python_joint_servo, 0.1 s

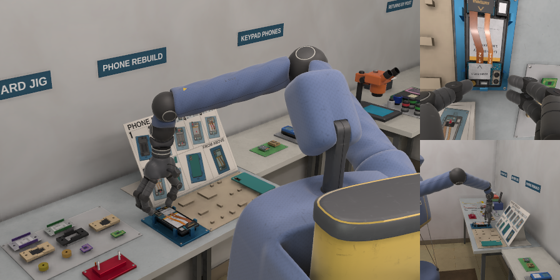R joints 114 7 -113 91 -64 26 64, 763 147 47, -4 9 -99, -37 92 10, 62, tips 0 -43 169, 15 42 171, -15 42 171. Torso joints 463. Base. Camera -699 555 935, 85 -34 -40, -37 -93 1
arm.servo_j([1.991, 0.116, -1.977, 1.581, -1.116, 0.457, 1.114])
arm.gripper.move(0.062)
arm.move_thumb(0.000, -0.043, 0.169)
arm.move_index(0.015, 0.042, 0.171)
arm.move_middle(-0.015, 0.042, 0.171)
torso.move(0.463)
base.move(0.000, 0.000, 0.000)

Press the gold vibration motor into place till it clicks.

arm.servo_j([1.990, 0.115, -1.976, 1.583, -1.115, 0.453, 1.117])
arm.move_thumb(0.000, -0.042, 0.169)
arm.move_index(0.015, 0.041, 0.170)
arm.move_middle(-0.015, 0.042, 0.170)
